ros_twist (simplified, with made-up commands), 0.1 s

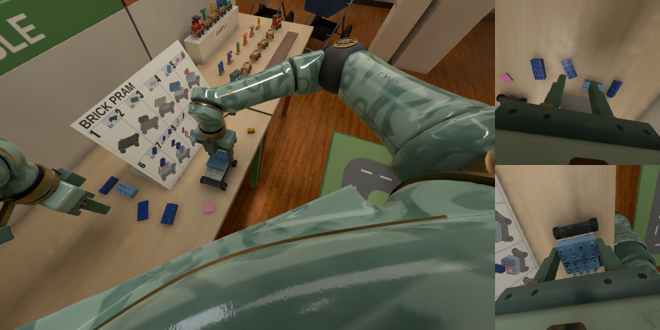R 430 -52 80, 0 0 -100, -66 -75 0, 63. L 358 283 151, 0 0 -100, 66 75 0, 41. Base. Camera 119 -24 555, 44 -18 -88, -38 -93 0

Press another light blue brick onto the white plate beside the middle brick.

right_twist: {linear: {x: 0.000, y: -0.005, z: -0.014}, angular: {x: 0.00, y: 0.00, z: 0.00}}
right_gripper: {position: 0.053}
left_twist: {linear: {x: 0.000, y: 0.000, z: 0.000}, angular: {x: 0.00, y: 0.00, z: 0.00}}
left_gripper: {position: 0.041}
cmd_vel: {linear: {x: 0.000, y: 0.000}, angular: {z: 0.00}}
